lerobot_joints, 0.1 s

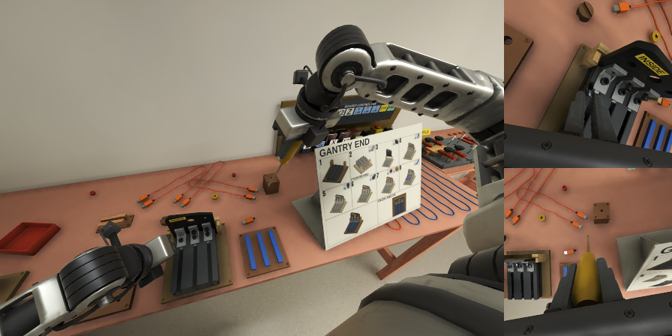R joints 98 69 -76 132 -93 94 -118, 386 -250 309, 37 0 -93, 0 -100 0, 25. L joints 40 42 -70 129 -151 79 -95, 382 87 87, 46 -23 -86, 6 -96 29, 10. Torso joints 475. Base. Camera 118 -35 537, 70 -31 -64, -41 -91 0
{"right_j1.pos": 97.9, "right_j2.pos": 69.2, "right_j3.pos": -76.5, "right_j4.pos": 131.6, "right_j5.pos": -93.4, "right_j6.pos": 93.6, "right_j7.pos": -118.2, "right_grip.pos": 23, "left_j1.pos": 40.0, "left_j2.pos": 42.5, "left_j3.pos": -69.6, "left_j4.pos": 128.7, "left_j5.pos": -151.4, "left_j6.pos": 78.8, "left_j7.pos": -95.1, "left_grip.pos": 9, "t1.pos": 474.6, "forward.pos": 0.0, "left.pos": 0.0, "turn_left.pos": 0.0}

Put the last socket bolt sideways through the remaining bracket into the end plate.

{"right_j1.pos": 97.9, "right_j2.pos": 69.2, "right_j3.pos": -76.5, "right_j4.pos": 131.6, "right_j5.pos": -93.4, "right_j6.pos": 93.5, "right_j7.pos": -118.2, "right_grip.pos": 14, "left_j1.pos": 46.2, "left_j2.pos": 35.0, "left_j3.pos": -76.3, "left_j4.pos": 125.7, "left_j5.pos": -153.9, "left_j6.pos": 87.7, "left_j7.pos": -103.9, "left_grip.pos": 7, "t1.pos": 474.6, "forward.pos": 0.0, "left.pos": 0.0, "turn_left.pos": 0.0}
